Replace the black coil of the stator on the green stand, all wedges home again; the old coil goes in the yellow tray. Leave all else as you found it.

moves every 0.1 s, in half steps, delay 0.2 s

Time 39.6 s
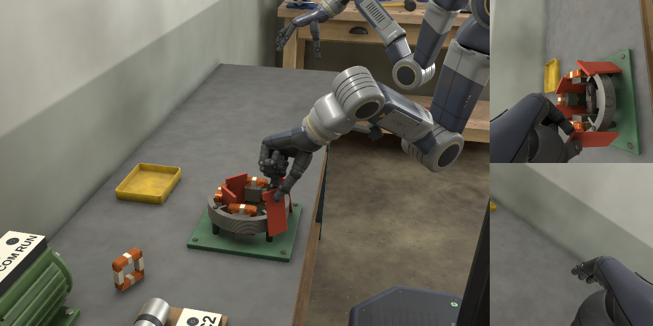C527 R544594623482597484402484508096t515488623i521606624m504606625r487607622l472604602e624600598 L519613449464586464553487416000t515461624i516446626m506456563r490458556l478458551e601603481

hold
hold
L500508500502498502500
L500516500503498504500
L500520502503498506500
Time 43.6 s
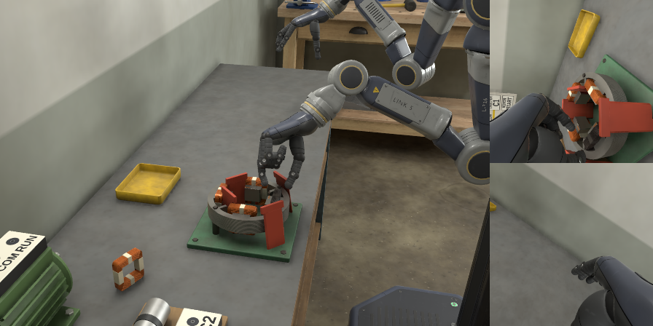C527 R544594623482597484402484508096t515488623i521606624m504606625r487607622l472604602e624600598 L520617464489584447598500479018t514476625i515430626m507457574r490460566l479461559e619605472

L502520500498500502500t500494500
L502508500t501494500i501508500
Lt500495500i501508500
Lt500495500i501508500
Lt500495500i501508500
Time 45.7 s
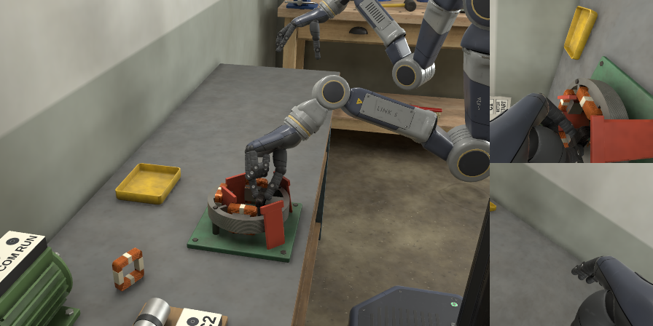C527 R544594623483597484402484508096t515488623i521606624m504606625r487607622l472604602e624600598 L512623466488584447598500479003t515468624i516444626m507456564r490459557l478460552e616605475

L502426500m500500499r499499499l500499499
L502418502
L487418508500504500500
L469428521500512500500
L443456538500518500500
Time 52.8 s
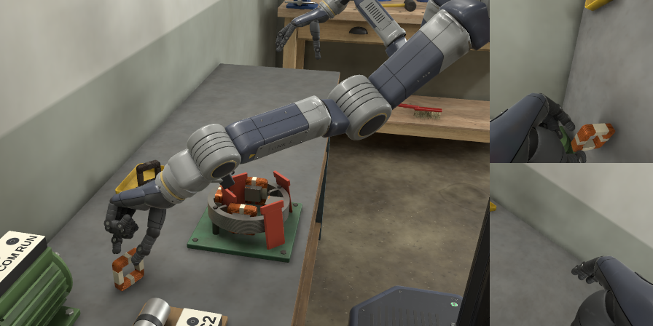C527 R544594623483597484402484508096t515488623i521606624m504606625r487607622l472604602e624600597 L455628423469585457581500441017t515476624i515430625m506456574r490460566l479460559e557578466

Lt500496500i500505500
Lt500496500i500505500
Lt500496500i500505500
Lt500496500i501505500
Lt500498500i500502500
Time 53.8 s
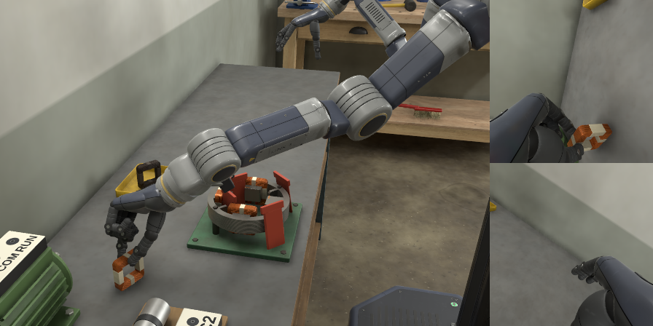C527 R544594623483597484402484508096t515488623i521606624m504606625r487607622l472604602e624600597 L455629423468584457581500441003t515467624i516441626m506456574r490460566l479460559e557578466

Lm500500497r500500497l501499498
L504496501m500500497l500500498
Lm500500497r500499497l500500498
hold
L502498502m500500497r500499497l500499498
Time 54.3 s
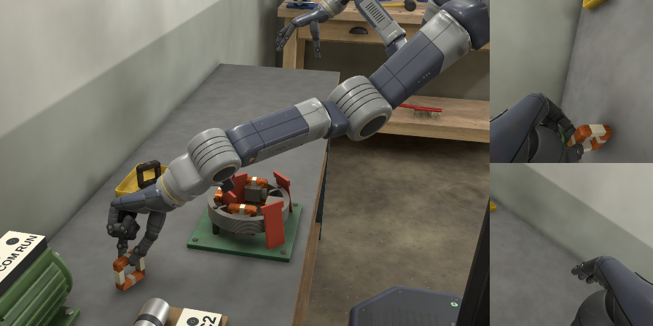C527 R544594623483597484402484508096t515488623i521606624m504606625r487607622l472604602e624600597 L455629423468585457581500441002t515466624i516442625m506456568r490460561l479460555e557578466

hold
Lm500500497r500499498l500499498
L504486501
L504468501
L509450505m500499499r500499499l500499499
L519438515500496500500
L530428525500490500500
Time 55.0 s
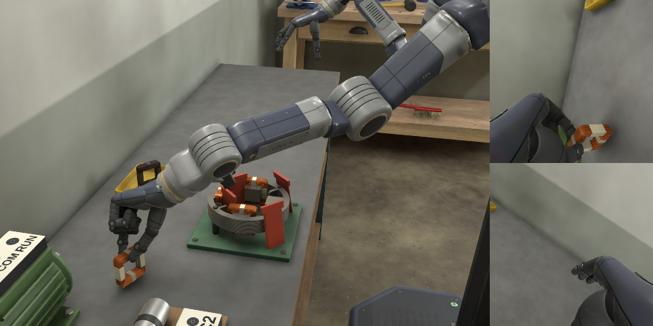C527 R544594623483597484402484508096t515488623i521606624m504606625r487607622l472604602e624600597 L455627423468584457581500441002t515466624i516442625m506456564r490458557l478459551e557579467

L542420534500486500500
L551420540500484498500
L558424545500484498500e522520549
L567440550500484500500e532524549
L576464557500484500500e548532545
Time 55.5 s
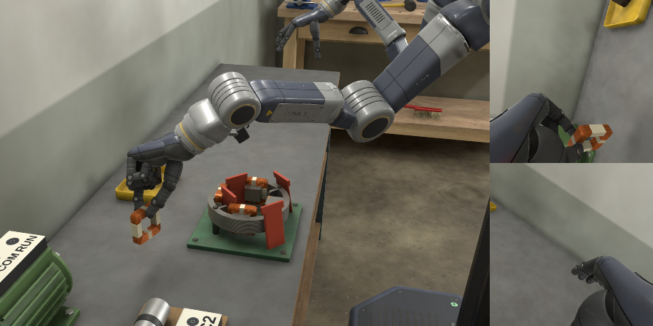C527 R544594623483597484402484508096t515488623i521606624m504606625r487607622l472604602e624600597 L464607430472584454586500449003t515466624i516442625m506455563r490457556l478458551e562584476

L581482562500482498500
L583494563500482498500
L583498563502484498500
L583500561502484498500
L583500561500484498500
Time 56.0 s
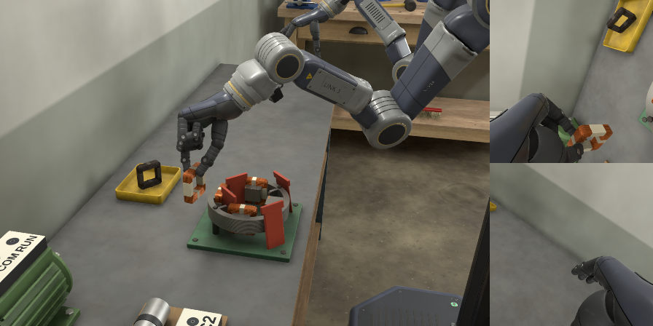C527 R544594623483597484402484508096t515488623i521606624m504606625r487607622l472604602e624600598 L485598446479584450593501463003t515466624i516442625m506455563r490457556l478458551e577594488

L583500561500484498500
L576508557500486500500
L562520545500488500500
L541532528502492498500
L518538513502496498500
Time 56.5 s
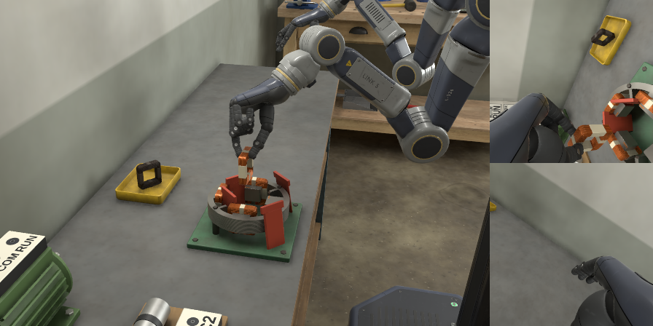C527 R544594623483597484402484508096t515488623i521606624m504606625r487607622l472604602e624600598 L505598461486584448597500475003t515466624i516442625m506455563r490457556l478458551e598602487

L505532503
L502516498
hold
L502498500
hold
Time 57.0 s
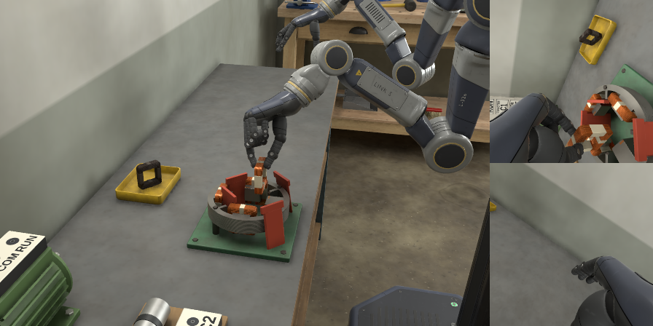C527 R544594623483597484402484508096t515488623i521606624m504606625r487607622l472604602e624600598 L512607466489585448598500479003t515466624i516442625m506455563r490457556l478458551e607604482

L502506500
L504518497502500502500
L503532495503500504500
L505542493503500504500
L505544495503502504500
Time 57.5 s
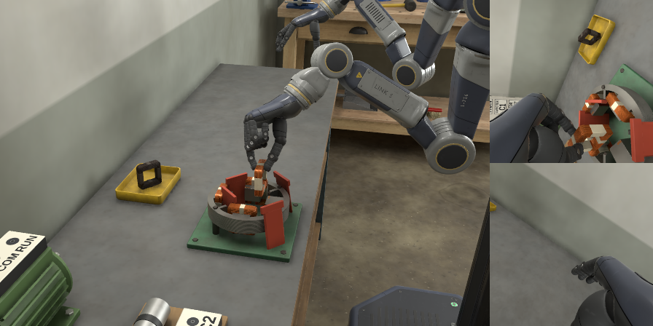C527 R544594623482597484402484508096t515488623i521606624m504606625r487607622l472604602e624600598 L512608466489585448598501479003t515466624i516442625m506455563r490457556l478458551e608604481

L504542497
L502538500
L502532500
L502522500
L502508500
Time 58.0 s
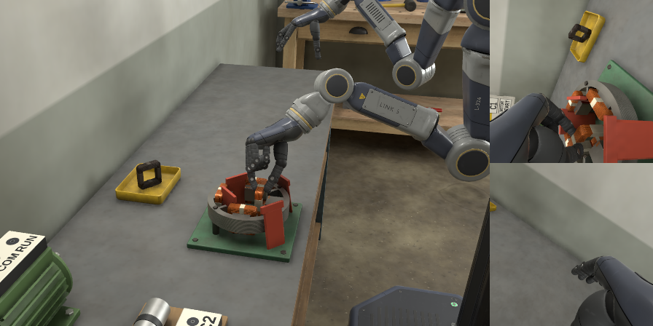C527 R544594623482597484402484508096t515488623i521606624m504606625r487607622l472604602e624600598 L513619465486585450598503479003t515466624i516442625m506455563r490457556l478458551e615605475

hold
hold
hold
hold
L501500496
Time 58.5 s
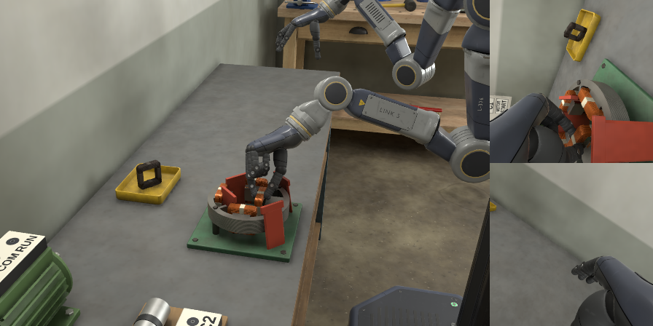C527 R544594623482597484402484508096t515488623i521606624m504606625r487607622l472604602e624600598 L513623466486585450598503479003t515466624i516442625m506455563r490457556l478458551e617605474

hold
hold
hold
L504498499
L508498499
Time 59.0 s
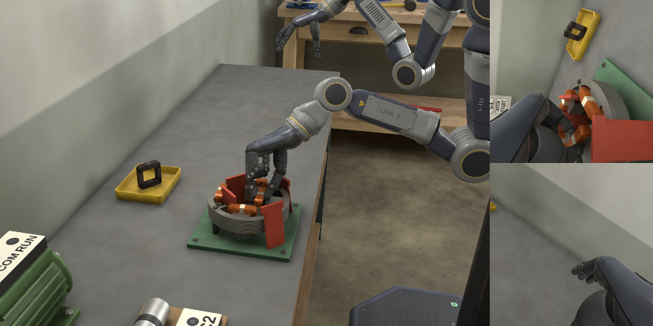C527 R544594623482597484402484508096t515488623i521606624m504606625r487607622l472604602e624600598 L513623465486585450598503479003t515466624i516442625m506455563r490457556l478458551e617605474

L512498498
L512498498500498500500
L512498498
L512498498
L512500498
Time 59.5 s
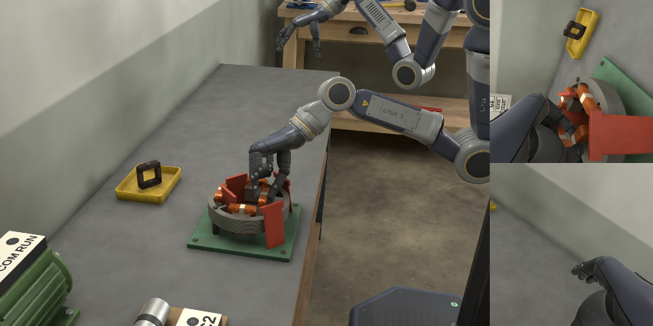C527 R544594623482597484402484508096t515488623i521606624m504606625r487607622l472604602e624600598 L515623465487585450598503479003t515466624i516442625m506455563r490457556l478458551e618605473

L512500498
L512498498
L514498498
L513498496
L512500496
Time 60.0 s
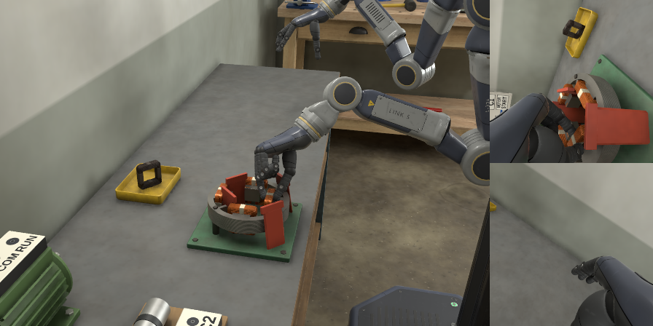C527 R544594623483597484402484508096t515488623i521606624m504606625r487607622l472604602e624600598 L517623465487585450598503479003t515466624i516442625m506455563r490457556l478458551e621605470

L512500496t502489497
L512498498
L510498498
hold
hold
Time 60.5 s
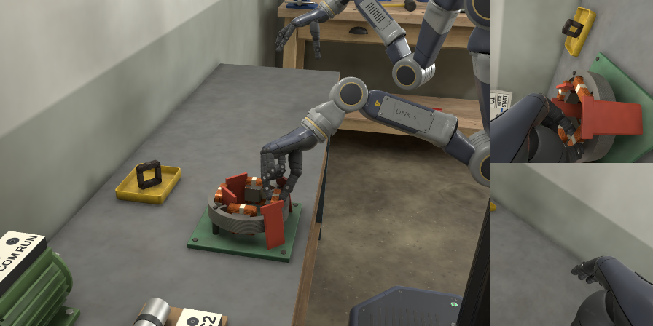C527 R544594623483597484402484508096t515488623i521606624m504606625r487607622l472604602e624600598 L520623464487585450598503479003t516466624i516442625m506455563r490457556l478458551e624604468

hold
Lt501494498i501505498
L502498500t500499500i500500501
Lt500502500i500499500
Lt500503500i500498500
L502498498t500504500i500497499
Lt500508500i499491499m500500502r500501502l500501501
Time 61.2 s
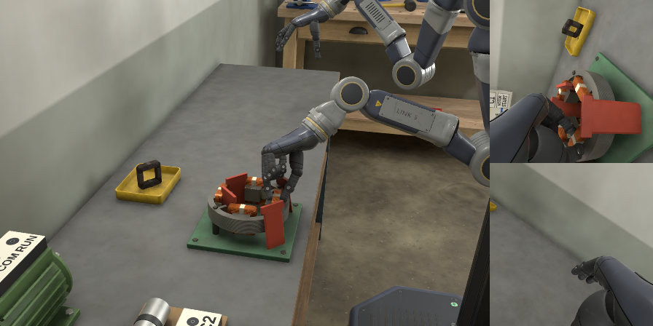C527 R544594623482597484402484508096t515488623i521606624m504606625r487607622l472604602e624600598 L520623464487585450598503479005t516467624i516440626m506455563r490457556l478458551e624604467

Li499491500m500502506r500503503l501503503
Lt499505500m500501504r500502506l501502506
L502486500m500502505r500501504l501501503
L502466500500502500500m500502504r500500503l500500502
L501456496500510498500r500500502l500500502
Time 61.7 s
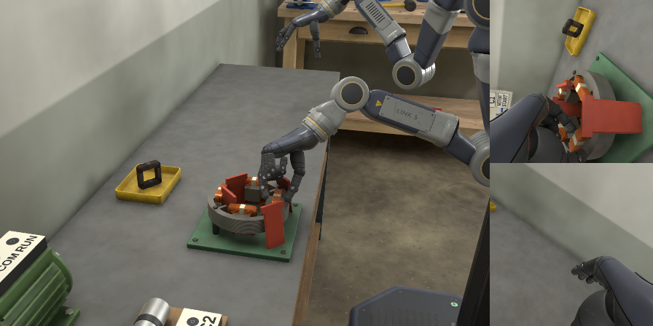C527 R544594623482597484402484508096t515488623i521606624m504606625r487607622l472604602e624600598 L520623464487585450598503480017t516475624i515431626m506456568r490460559l478460554e624604467

L500458490499520496500m500500502r500500502
L500468486497526494500m500499502r500500502
L499480484497528494500r500500502l500500502
L501490480497530494500m500499502r500500502
L500492476497534494500r500500502
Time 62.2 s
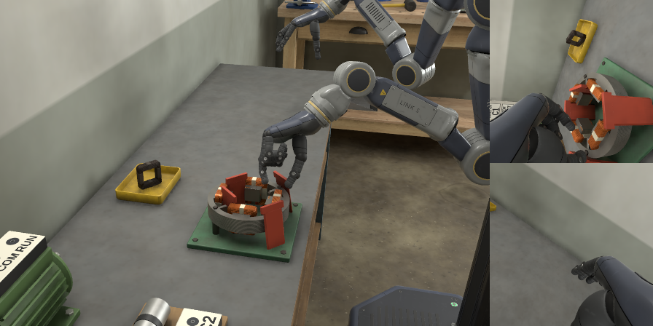C527 R544594623482597484402484508096t515488623i521606624m504606625r487607622l472604602e624600598 L520613462483585451594500467018t515476624i515430626m507458572r490460564l478460557e620605471

L498494476497534494500l501500501
L499498480497530494500
L498500478497528494500
L500500474497530492500
L500502474497534492500e444494529
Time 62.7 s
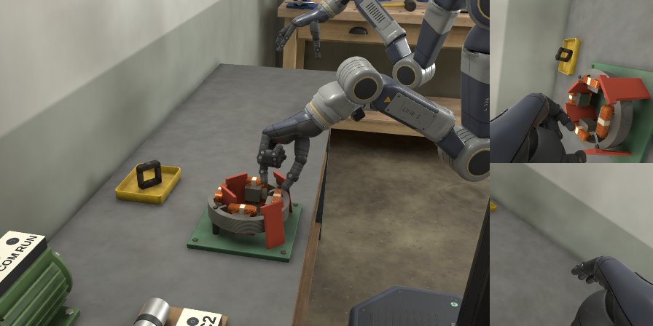C527 R544594623482597484402484508096t515488623i521606624m504606625r487607622l472604602e624600598 L519612457474585454582495443018t515476624i515430626m507457574r490460566l479461559e615605476

L498504474497536492500e439492526
L499504480497532494500
L499502484497522496500
L501502492500512498500
hold
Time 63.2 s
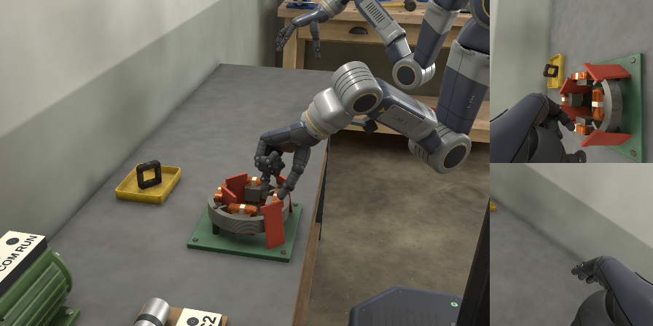C527 R544594623482597484402484508096t515488623i521606624m504606625r487607622l472604602e624600598 L518613451465586462558488420018t515476624i515430626m507457574r490460566l479461560e602604481

hold
L506516497498500498500
L508532497495502497500t500496500i500504500
L506538497t500496499i500505499r500500499
L504532497498502498500t500497500i500504500r499500500
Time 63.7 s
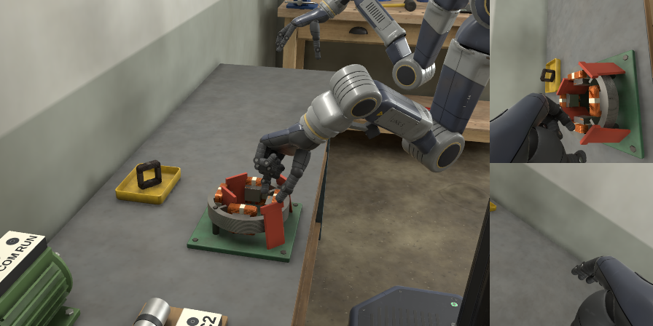C527 R544594623482597484402484508096t515488623i521606624m504606625r487607622l472604602e624600597 L518613450464586463554487417018t515476624i515430626m507457574r490460566l479461560e601603481

L504522499t500496500i500505500
L502510500i500504500
Lt500496500i500506500
Lt500496500i501505500r501500500
Lt500496500i501505500
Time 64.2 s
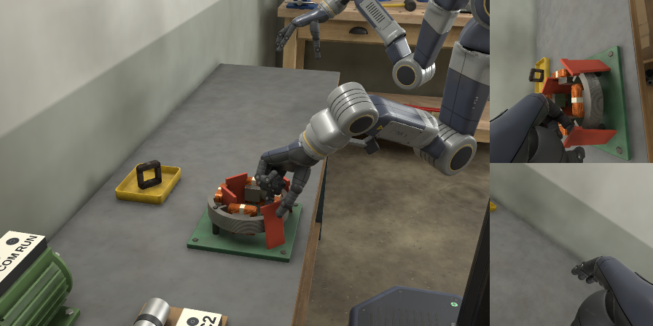C527 R544594623483597484402484508096t515488623i521606624m504606625r487607622l472604602e624600598 L519622449466586462552484416009t515471624i515437626m507457574r490460566l479461560e605604480

Lt500496500i501506500
Lt500496500i500505500
Lt499496500i500506500
Lt500496500i501505499
Lt500498499
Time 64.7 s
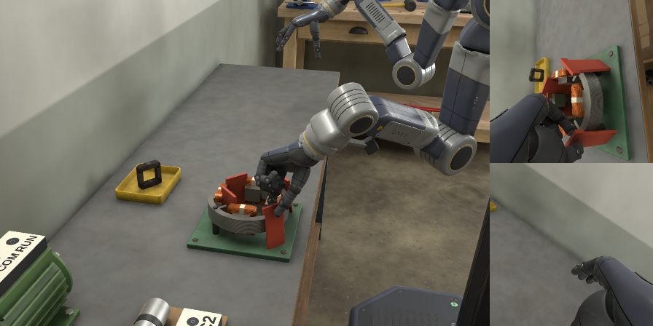C527 R544594623482597484402484508096t515488623i521606624m504606625r487607622l472604602e624600598 L519622449466586462552484416000t515465624i516444626m507457574r490460566l479461560e605604480

Lt501494498i501507497m500500499r500500498l500500499
Lt501489496i501511496m500500497r500500497l500500497
L502496500t502488496
L500486500502498502500i502511496m500500497r500500497l501500497
L498470500505498503500m500500497r500500497
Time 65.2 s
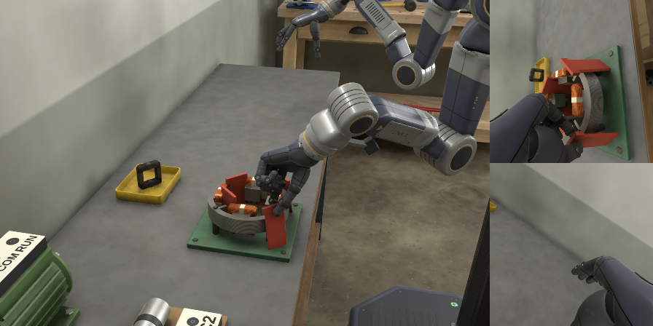C527 R544594623483597484402484508096t515488623i521606624m504606625r487607622l472604602e624600598 L519622449466586462552484416000t515464624i516447625m507457573r491460564l479460558e605604480

L500454500507498505500m500500497l501499498
L504442497507498505500m500500497r499500497l500500498
L505432493509500507500
L503428495511500506500m500500497r500499497l500500498
L493440509511500508500e447484513
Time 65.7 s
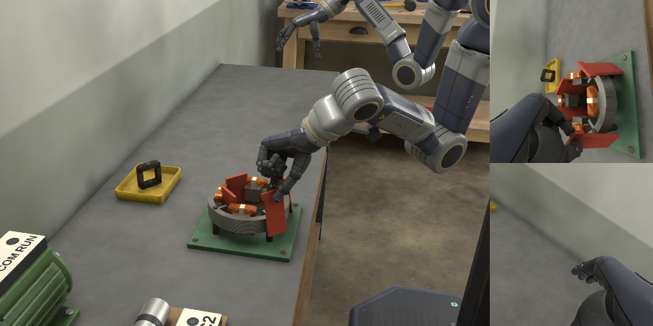C527 R544594623482597484402484508096t515488623i521606624m504606625r487607622l472604602e624600598 L518612449463586465554489416000t515463624i517447626m507457568r490460560l479460555e600603481

L482456527513500508500
L478478538513500508500m500499498r499499498l500499498
L478496538509500507500
L486512525505500503500
L494516511502500502500m500499499r500498499l500499499
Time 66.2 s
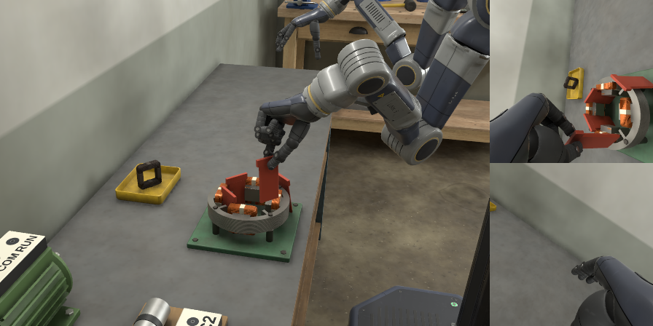C527 R544594623483597484402484508096t515488623i521606624m504606625r487607622l472604602e624600598 L516599453458587474554501416000t515463624i517447626m507457565r491459558l479460553e590600484

L500512502
hold
L502500500
hold
hold
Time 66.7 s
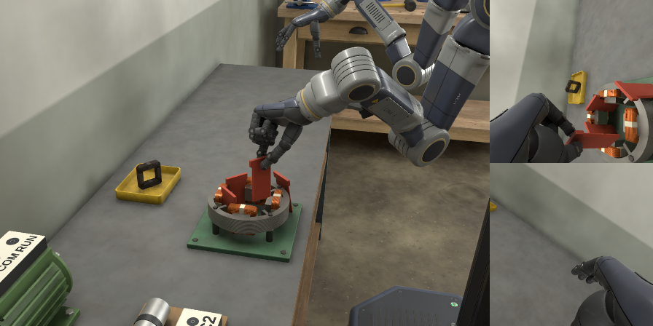C527 R544594623482597484402484508096t515488623i521606624m504606625r487607622l472604602e624600598 L513602458456587477554505416000t515463624i517447626m507455563r490457556l478458550e593601484

hold
L502502500502498502500
L504506499505494505500
L504508497503494508500
L504510497503496504500
L504510497
L504510497
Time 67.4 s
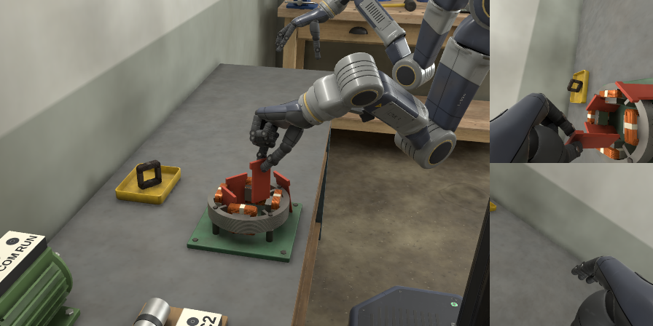C527 R544594623483597484402484508096t515488623i521606624m504606625r487607622l472604602e624600598 L513603458454586477556509418000t515463624i517447626m507455563r490457556l478458550e597603484

L502510498
L502510498
L504508497
L504510499
L502510500
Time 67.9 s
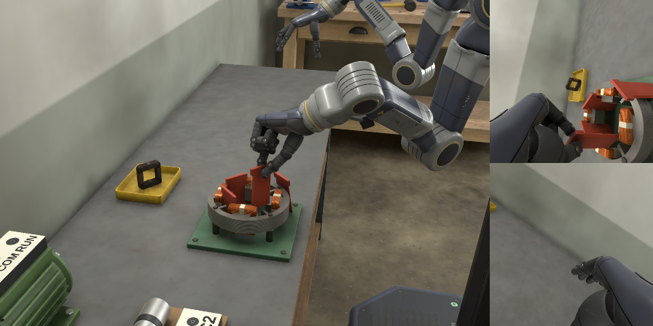C527 R544594623483597484402484508096t515488623i521606624m504606625r487607622l472604602e624600598 L513606457454586478557509418000t515463624i517447626m507455563r490457556l478458550e600603483

L502510500
L502510500
L502510500
L502506500
hold
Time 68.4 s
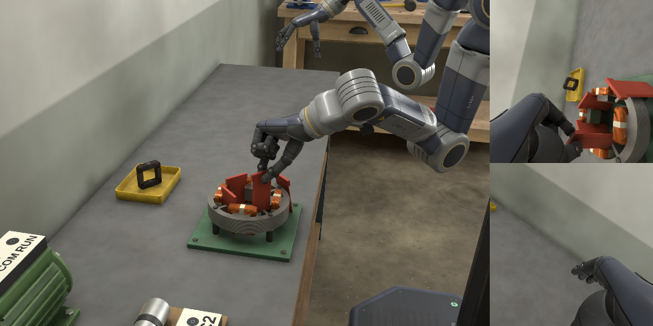C527 R544594623482597484402484508096t515488623i521606624m504606625r487607622l472604602e624600598 L513609457454586478557509418000t515463624i517447626m507455563r490457556l478458550e603604482

hold
L502514500
L502530500498500500500
L502540498
L502542498
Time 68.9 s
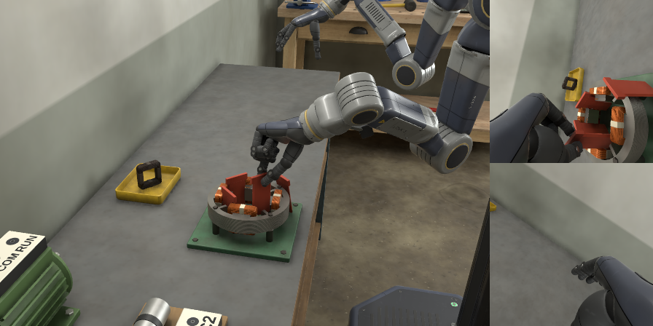C527 R544594623483597484402484508096t515488623i521606624m504606625r487607622l472604602e624600598 L513611458454586478557509418000t515463624i517447626m507455563r490457556l478458550e605604481

L502536500
L502526500t502491497i501508497
L502514500t501497499i501503499
L502506500t500501500i500499500
Lt500502500i500498500
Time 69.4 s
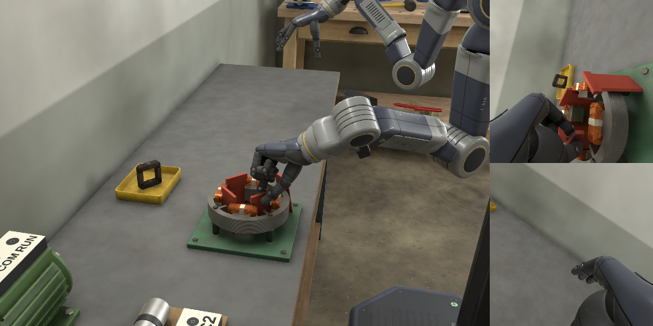C527 R544594623482597484402484508096t515488623i521606624m504606625r487607622l472604602e624600598 L513621457454586477557509418000t515463624i516447626m507455563r490457556l478458550e612605478

Lt500503500i499497500
Lt500504500i499496500
Lt500512500i499486499m500502503r500502504l500502504
Lt500510500m500501503r500501503l500501503
Lt500506500i499490500m500501507r500502507l501502506
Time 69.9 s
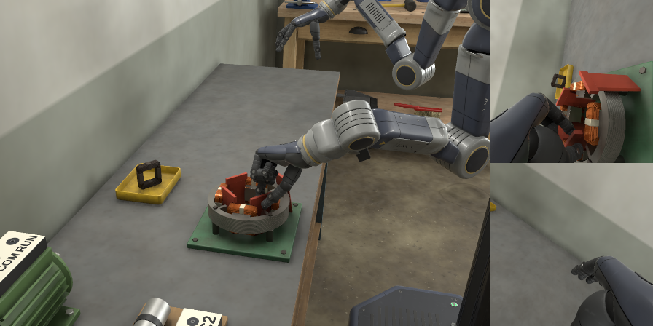C527 R544594623482597484402484508096t515488623i521606624m504606625r487607622l472604602e624600598 L513622458454586477557509418002t515466624i516444626m507455563r490457556l478458550e612605478

Lt500502500m500500504r500501504l501501503
L502494500m500500506l500500502
L502478500m499500505r500500502l500500502
L502464502500494500500m500501503r500500502
L503460508498484498500m500500502r500500502
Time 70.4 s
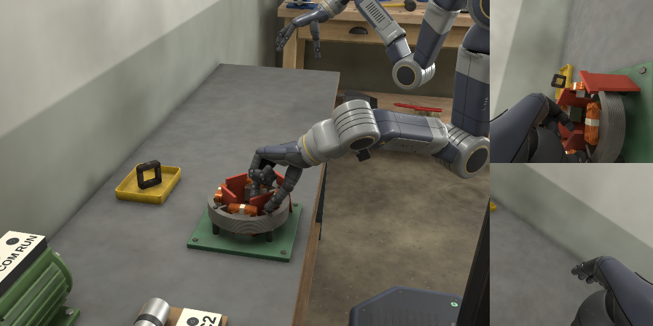C527 R544594623482597484402484508096t515488623i521606624m504606625r487607622l472604602e624600598 L513622457454586477557509418018t515476624i515430626m507456569r490460562l479461556e612605478

L504466513497476496500r500500502l500500502
L506478513497474496500r500500502
L506490513497474496500l501500501
L506494513497472496500
L507496517495468495500
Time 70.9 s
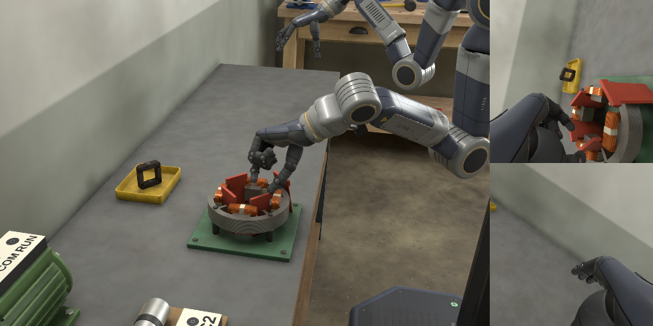C527 R544594623482597484402484508096t515488623i521606624m504606625r487607622l472604602e624600598 L514613460460586469569506428018t515476624i515430626m507457574r490460565l478461559e613605478

L507496517495466495500
L507496517497466496500
L507496519497466496500
L507496519495466495500
L505498517495466495500
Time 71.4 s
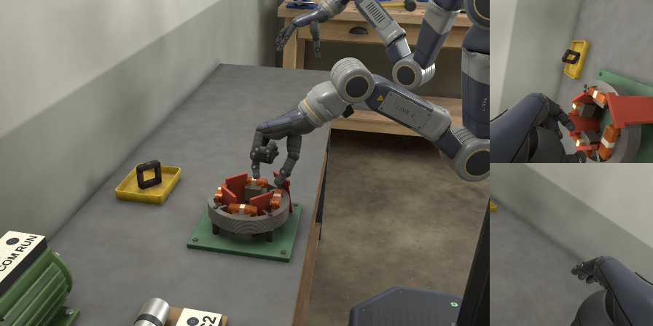C527 R544594623483597484402484508096t515488623i521606624m504606625r487607622l472604602e624600598 L516612463474586457586501449018t515476624i515430626m507457574r490460566l479461559e616605475

L505500515497468496500
L506500513497472496500
L506498511497472496500
L506500513497470494500e478494536
L507500515495468495500e476492542
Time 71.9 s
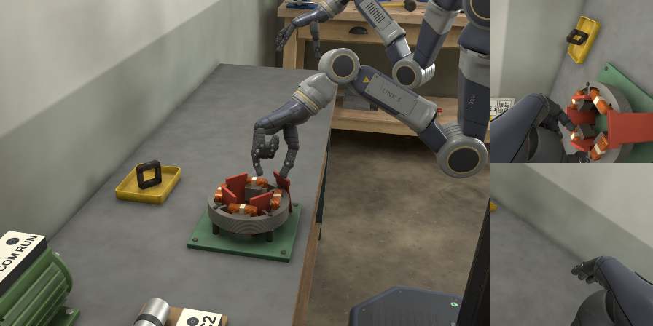C527 R544594623483597484402484508096t515488623i521606624m504606625r487607622l472604602e624600598 L518612468493585448598496480018t515476624i515430626m507457574r490460566l479461559e612605479

L507500517495466495500
L507500515497466494500
L507500515497466494500
L507502515495466495500
L506502513495466495500
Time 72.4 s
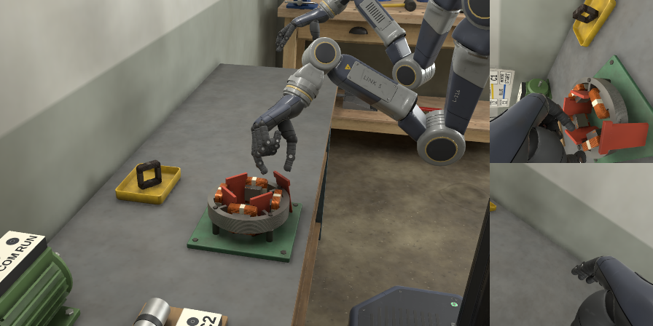C527 R544594623482597484402484508096t515488623i521606624m504606625r487607622l472604602e624600598 L520612472514583447599491511018t515476624i515430626m507457574r490460566l479461559e605603489

L506502513495466495500
L504502513497466494500
L504502512497470496500
L505502507497476496500
L505500503498484498500
